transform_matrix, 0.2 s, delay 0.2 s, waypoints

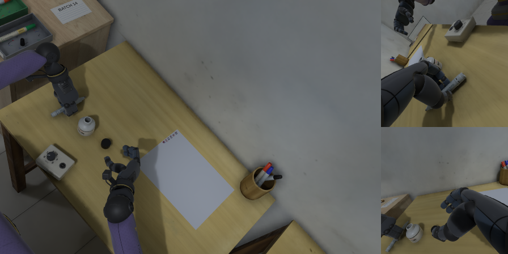R 603 1 149, 17 81 -56, 98 -21 0, 45, tips 16 10 106, 26 70 106, 7 70 106. L 632 269 16, 10 0 -99, 3 100 1, 10, tips 17 -29 104, 26 -55 106, 7 -55 106. Camera 176 -228 1231, 53 13 -84, 67 -68 32
right matrix: 0.116 0.979 0.170 0.603 0.552 -0.206 0.808 0.001 0.826 0.001 -0.564 0.149; gripper: 0.045; thumb: 0.016 0.010 0.106; index: 0.026 0.070 0.106; middle: 0.007 0.070 0.106
left matrix: -0.994 0.029 0.103 0.632 0.029 1.000 0.003 0.269 -0.103 0.006 -0.995 0.016; gripper: 0.010; thumb: 0.017 -0.029 0.104; index: 0.026 -0.055 0.106; middle: 0.007 -0.055 0.106

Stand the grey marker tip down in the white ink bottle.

right matrix: 0.109 0.979 0.174 0.603 0.558 -0.205 0.804 0.001 0.823 0.009 -0.568 0.149; gripper: 0.044; thumb: 0.016 0.009 0.106; index: 0.026 0.069 0.106
left matrix: -0.994 0.029 0.104 0.633 0.029 1.000 0.003 0.268 -0.104 0.006 -0.995 0.025; gripper: 0.000; thumb: 0.018 -0.042 0.100; index: 0.026 -0.044 0.102; middle: 0.007 -0.049 0.104
